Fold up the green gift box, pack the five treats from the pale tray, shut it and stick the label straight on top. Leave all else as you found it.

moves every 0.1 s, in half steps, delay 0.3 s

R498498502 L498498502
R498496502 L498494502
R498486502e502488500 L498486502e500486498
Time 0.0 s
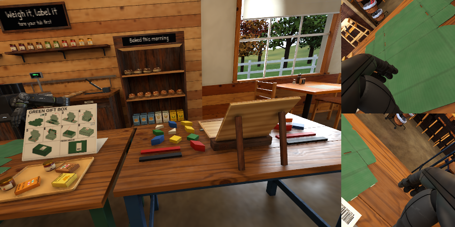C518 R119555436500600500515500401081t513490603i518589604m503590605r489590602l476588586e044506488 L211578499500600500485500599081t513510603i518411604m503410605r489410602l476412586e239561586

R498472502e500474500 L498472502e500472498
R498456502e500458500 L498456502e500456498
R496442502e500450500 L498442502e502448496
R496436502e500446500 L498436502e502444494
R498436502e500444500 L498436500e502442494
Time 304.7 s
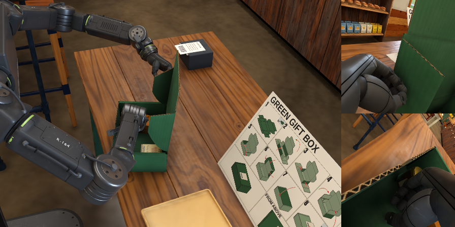C540 R470741500512599504469499595012t513527604i517551605m503552605r490553602l477554592e462686404 L495703525492553416400500510000t513460600i518454603m503452604r490452602l477451592e403673582

Rt500502500i500502501 Lt500511506
Rt500508498i500498500m500498500 Li500499503m500502502
Rt500510497i500496499m500497499 Li500502501m500504500
Rt500505498i500497499m500499499 Lt500500501m500504500
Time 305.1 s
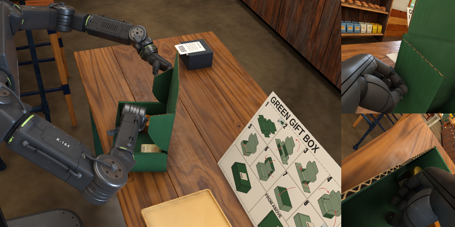C540 R470741500512599504469499595011t514528604i518551605m503552605r490553602l477554592e462686404 L495703525492553416400500510000t512457599i519455604m503454604r490454602l476453592e403673582

Rt499493502i500503501m500502501 Lt502490496i499506498m501503499
Lt504476488i498513495m501506497
Ri501505502 Lt504474485i498514493m501507496
Rt500495501 Lt503484492i500509496m500504497
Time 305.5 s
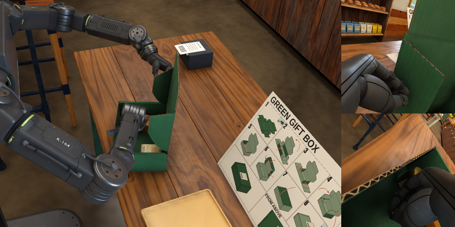C540 R470741500512599505469499595001t514536602i517549604m503550604r490553602l477554592e462686405 L495703525492553416400500510000t511466604i518458605m503457605r490458602l476456592e403673582

Lt503495498i501503499m500502499
Rt500495501i501505502 Lt502503501i500497501m499500500
Lm500501500
Ri501506502 Lt501501500i500498501
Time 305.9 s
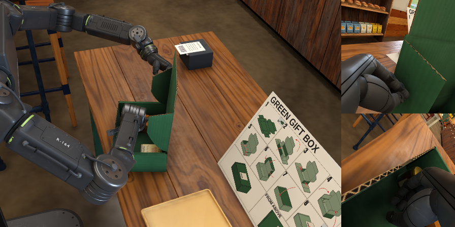C540 R470741500512599505469499595010t513529604i517550605m503552606r490553602l477554592e462686404 L495703525492553416400500510000t510460602i518462604m504457605r490458602l476456592e403673582

Li501497501
Ri501507501 Lt501500499
L496500497t501503500i501495502m500499500r500498500l500498500
L491500496t501506501i501493502m500497500r500496500l500496500
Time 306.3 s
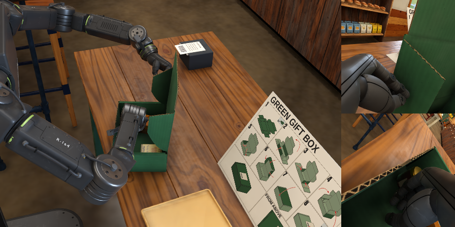C540 R470741500512599505469499595012t513526605i518550605m503552606r490553602l477554592e462686404 L495703525492553416400500510000t510464602i518461604m503456606r490458602l476456592e403673582

Ri501507502 L488500498t501513501i501485502m500491500r500490500l500492500
L486500499t501506501i501489502m500497500r500496500l500496500
L487500501t501507501i501487500m500494500r500493500l500493500
Rt500497501i500508502 L487500503t501503501i500489499r500496500
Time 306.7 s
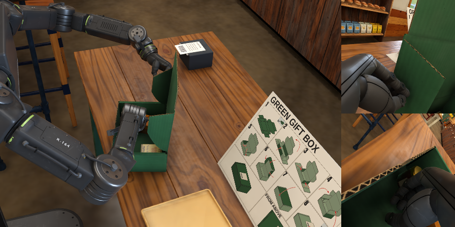C540 R470741500512599504469500595012t513527604i518551605m503552606r490553602l477554592e462686404 L495703525492553416400500510000t510466602i519459605m503455605r490456602l477454592e403673582

L487500505t501508501i499484498m500491500r500491500l500492500e492494507
L486500507t500502501i499488499m500497500r500497500l500496500e492494507
L488500510t500506500i498486499m500493500r500493500l500493500e492494507
L489498512t500503500i497490499m500496500r500496500
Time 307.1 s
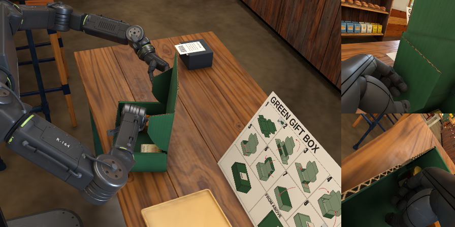C540 R470741500512599504469499595012t513527604i518551605m503552606r490553602l477554592e462686404 L493703525492553416400500509014t511475604i519449605m503448605r490448602l476446592e401673583

Ri501509502 L491500514t501508500i497487499m500491500r500491500l501491500
R499504496 L490500518t501503500i498493500m500497500r500497500l501496500
R497480493t500496501 L491500523t501507500i498491500m500493500r500493500l500494500
R496448489 L490498527t500504500i500496501m500497500r500497500l500497500
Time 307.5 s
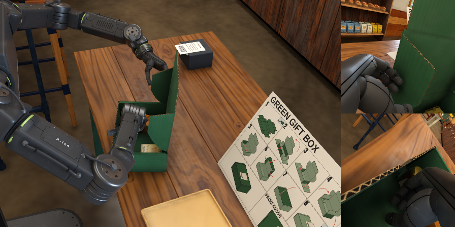C540 R470741500512599504469500595012t512527605i517551605m503552606r490553602l477554592e462686404 L490703527492553416400500509031t512481604i517435603m503440605r490440602l476438592e399672584

R495404483t500499500i501503501 L492494539t500507500i502496501m500493499r500493500l500494500
R495374474t500502499i500495499e525444468 L491488553t500503500i503505502m500497500r500497500l500497500
R492368458i499493498e522436455 L492476568502504498500t500504500i502504502m500496500r500496500l500497500
R491380437 L490464576504508499500i501503501
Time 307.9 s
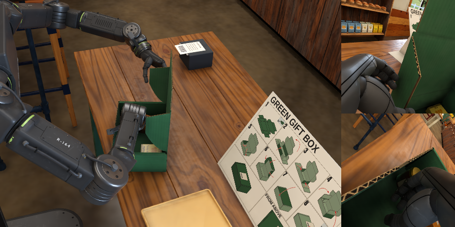C540 R470739499511599504469500595019t512524605i518559607m503552606r490553602l477554592e462685403 L489703531492553416400500509046t513488604i514425603m503433606r490433602l477431592e397671585

R491408404t500501500 L489458571513520495500
R494436374500502502500i500499500 L488460559522530492500
R505458356499512504500 L488462547529540490500
R523472352498522508500 L489464541533546490500
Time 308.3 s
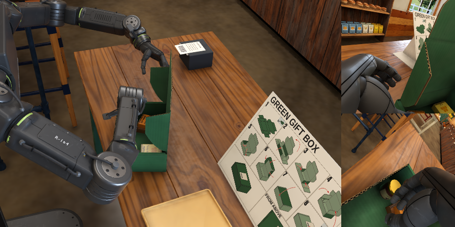C540 R469718493512599504470500595014t512526604i518553605m503552606r490553602l477554592e465675396 L488700541491554416401500511051t512492604i517428605m503429605r490428602l477427592e395670587

R546480358498534512500 L490466539533548490500
R567486367497544516500 L491470535533548490500e554456485
R580488372496550518500 L493478525524534493500e539462490
R580488380499552516500
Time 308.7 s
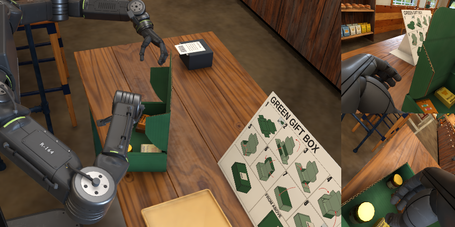C540 R470709472511599504475499597013t512526605i518552605m503552606r490553602l477554592e458667376 L486694551478566428405502531052t512493604i517428605m503428605r490428602l477427592e399665587

R559490414500538512500
R530494453
hold
R501500496498502500500
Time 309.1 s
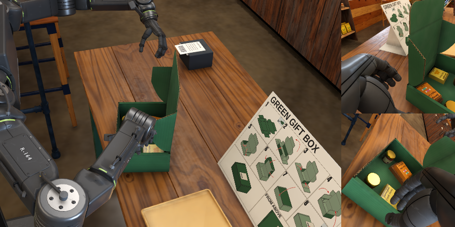C540 R482707451502600501501499600013t512526605i518552605m503552606r490553602l477555592e448659362 L484691557468576444413500550052t512493604i517428605m503428605r490428602l477427592e405659586

R498500500
L498498500
hold
Lt500501500l500499499
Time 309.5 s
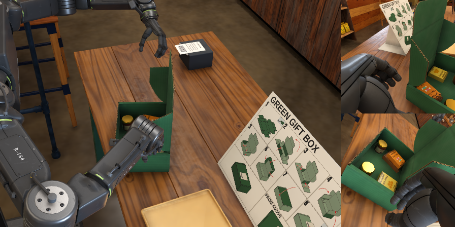C540 R486707445500600501510499600013t512526605i518552605m503552606r490553602l477555592e445657359 L484691557467576445414500551052t512493604i517428605m503428605r490428602l477427592e406659585

Lt500504501i501495501m501497500r500506499
Lt500510501i502489501m501491501r500523491l502515500
Lt500514499i502486499m502486500r501536471l505534490
Lt500513498m502486500r502529459l506539470
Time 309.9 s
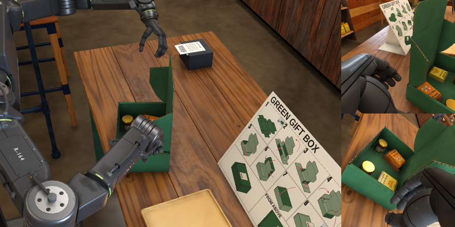C540 R486707445500600500510500599013t512526605i518552605m503552606r490553602l477555592e445657359 L484691557467576445414500551053t512493604i517428605m503428605r490428602l477427592e406659585

Li501494498m501491499r501513466l503522461
Ll501506472
Li500498500l500500490
Lr500500498l500500496
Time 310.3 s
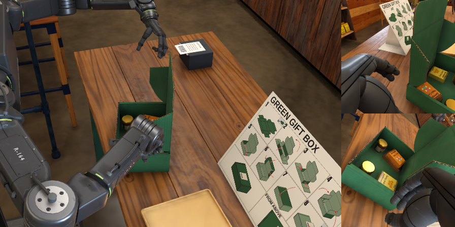C540 R486707445500600500510500599013t512526605i518552605m503552606r490553602l477555592e445657359 L484691557467576445414500551080t512507604i519414605m505414606r491465573l481462580e406659585

Rt500499500i500502501
Rt500491501i501511502m500506501r500496498l500499500 Ll500499498
Rt500479502i501524502m501518502r501485487l503490495
Rt500470499i502528499m501528501r502479469l505480482
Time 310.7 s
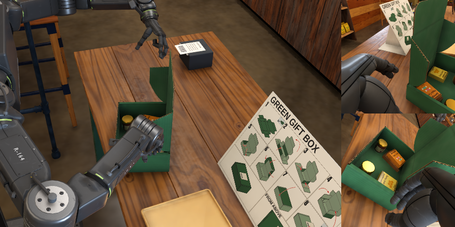C540 R486707445500600500510500599013t512526605i518552605m503552606r490553602l477555592e445657359 L484691557467576444414500551081t512511603i520410604m505410605r491467556l482468552e406659585

Rt500473497i502524496m502529498r502487464l505480466
Rt500483497i501514497m502520498r501497470l501490467
Rm501510498l500499481
Rr500502495l500502493
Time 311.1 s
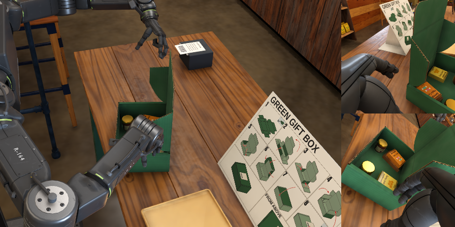C540 R486707445500600500510500599053t512507606i519575608m504570608r491536586l481542585e445657359 L484691557467576444414500551081t512511603i520410604m505410605r491466555l482467550e406659585

Rr500501498l500501497
Rr500500499
B500503495
B500513482
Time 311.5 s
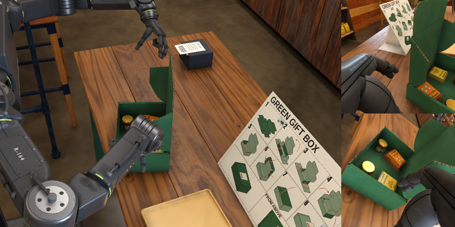C540 R486707445500600500510500599081t512490603i520589604m505590605r492534557l482533552e445657359 L484691557467576444414500551081t512511603i520410604m505410605r491466555l482467550e406659585

B501525464
B502536449
B503542440
B503544439
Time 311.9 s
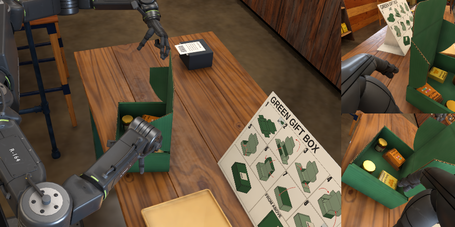C540 R484707443500600501514499599081t512490603i520589604m505590605r492534556l482533551e443657360 L487690555465577446416500554081t512511603i520410604m505410605r491466555l482467550e408659587

B503539445
B502530458
B501517475
hold
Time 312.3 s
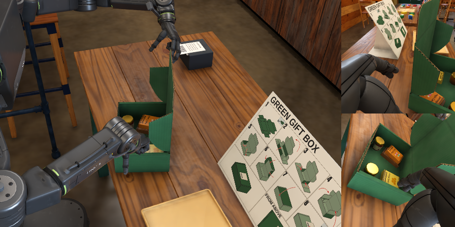C540 R475707442500600500530500595081t512490603i520589604m505590605r492534556l482533550e421657365 L497691552457576452426500567081t512511603i520410604m505410605r491466555l482467550e424659594

hold
hold
hold
hold
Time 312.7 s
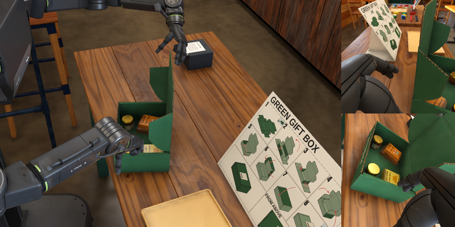C540 R472707441500600500536500593081t512490603i520589604m505590605r492534556l482533550e410657369 L501691549454576455430500572081t512511603i520410604m505410605r491466555l482467550e433659598

R534498515515484495500t500502501i500495501m500497500
R568498526532470492500t500507501i500493501m500492500
R595500536543460489500t500511501i500494500m500489500
R598500541545460489500t500507501i500495500m500495500
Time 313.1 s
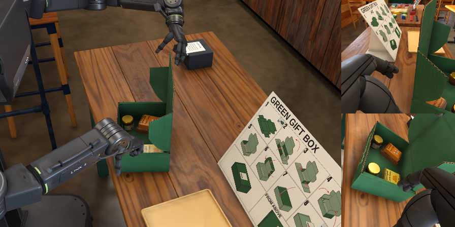C540 R472707441500600500536500593081t512490603i520589604m505590605r492534556l482533550e411657369 L500691549454576455430500572081t512511603i520410604m505410605r491466555l482467550e432659597

R572500546535468491500t500507500i500495500m500495500
R541498549524478493500t500498500
R512498551t500510501i500491501m500490500r500500498l501500498
R496498550t500500499i500499500m500499500r499500500l501500500
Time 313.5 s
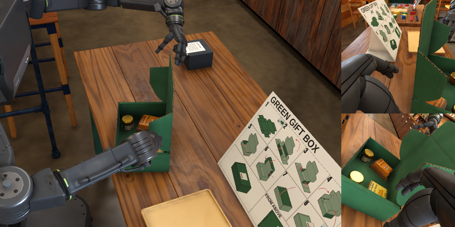C540 R487707447502597523515477596068t512500606i520580605m505580605r492534556l482533550e420665376 L501691549454577455430500572081t512511603i520410604m505410605r491466555l482467550e432659597

R493500545t500498499m500501500
R494500538t500495498r500500501
R499498535t500499500i500499500m501500500
R500498529t501515500i500491500m500493499r500500498l500500498 L498496498498502498500t500497501i500503501m500503500
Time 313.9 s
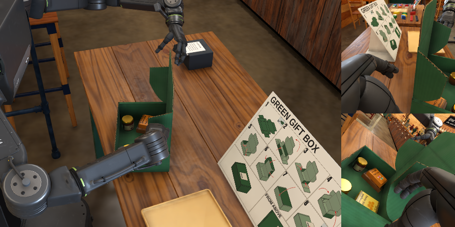C540 R490707456502595531507469595058t512504606i520575606m505574605r491534555l482533550e426670382 L500691549454577455430500572081t512511603i520410604m505410605r491466555l482467550e432659598

R500498510t502527499i499486500m500488499 L508482481485510485500t500495502i500502501e513496488
R496498491t500498499i500503500m500505500r500500501l500499500 L520466463472520470500t500485503i500507502m500508501r500500498l501500498e526502473
R495498476m500510501l500500501 L529454449462526457500t500497500i500505500m500504500r501500500l501500500e532506462
R494500470m500512501r500500501 L531452447458528455500t500498500i500503500m500505500r500500501e537514450
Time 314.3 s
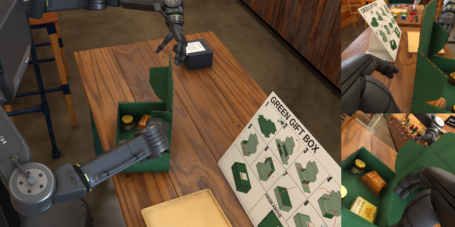C540 R490707461502595531507469595049t513509605i520571605m506570604r492534554l482533549e428671384 L501690549454577455431501572081t512509604i520412605m505412605r491466555l482467550e432659598

R497500467m499507500 L520464461470520465500i501499499r500500501l500500501e529514461
R497500465498502500500m499502500 L510480480i501497499e517510475
R496500460489506502500m500498500 L502494492493504492500i500497498e509504488
R492502458481510502500 Li500496498
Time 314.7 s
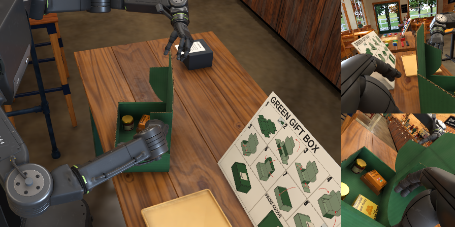C540 R490707458502595531507469595061t512503604i520576606m506578606r492533556l482533550e427670383 L506684541464576445445530578071t512503605i519420607m505418605r492466555l482467550e436659593

R491504453475516503500 L496498499t500489501i500498499m500506500r500500499l500500499
R489506455473516503500m500499500 Lt500500499i500494498m501500500r500499500l501500500
R492502468479512502500e493474486 Lt500502499i500496498m500498500r500500501l501500500
R493500482 Li501496498r500500501
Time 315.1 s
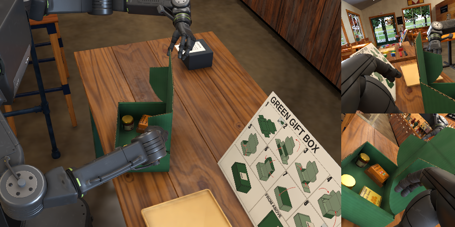C540 R489707451503597525511475596062t512502604i520576605m505577605r492533555l482533550e425668380 L507682539466575443450537578069t512502605i519421607m505420605r492466555l482467550e438660590

hold
Li501497498
Li500497498
Lt500495501i500495499m500502500
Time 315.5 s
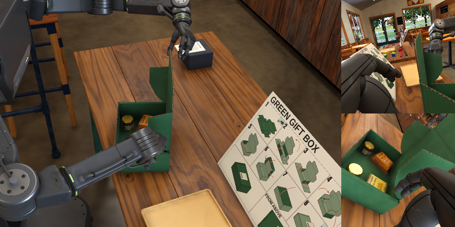C540 R488708446503599514517486597062t512502604i520576605m505577605r492533555l482533550e423664377 L507682539467575443450537578069t512501604i520420607m505419605r492466556l483467550e438660590

Lt501483501i499500500m500508500r500500498l500500498
Lt500501500i500498498m500499500r500500499l499500500
Lm500497500
Lt500510499i501499499r500500501l500500501
hold
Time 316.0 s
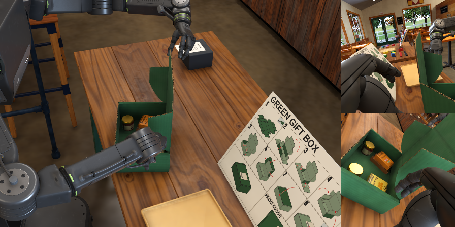C540 R488708446503599513517486598062t512502604i520576605m505577605r492533555l482533550e423664377 L507682539466575443450537578063t513496605i520419607m505422605r492466555l483467550e438660590

hold
hold
hold
Lt500502500i499498500m500499500r500501504l500500501
